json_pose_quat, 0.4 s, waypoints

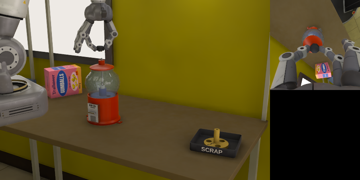R 513 177 336, -1 -1 -100, -93 37 0, 25, tips 0 -27 175, 30 95 177, 0 21 177, -30 94 176. Camera -275 -1084 591, 58 76 -29, 79 -61 -1
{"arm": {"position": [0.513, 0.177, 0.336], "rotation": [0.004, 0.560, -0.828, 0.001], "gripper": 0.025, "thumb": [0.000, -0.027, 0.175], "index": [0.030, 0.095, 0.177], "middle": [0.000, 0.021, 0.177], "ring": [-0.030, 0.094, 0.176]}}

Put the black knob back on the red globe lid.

{"arm": {"position": [0.533, 0.200, 0.316], "rotation": [0.001, 0.576, -0.817, 0.002], "gripper": 0.010, "thumb": [0.000, -0.007, 0.167], "index": [0.030, 0.095, 0.176], "middle": [0.000, -0.008, 0.165]}}
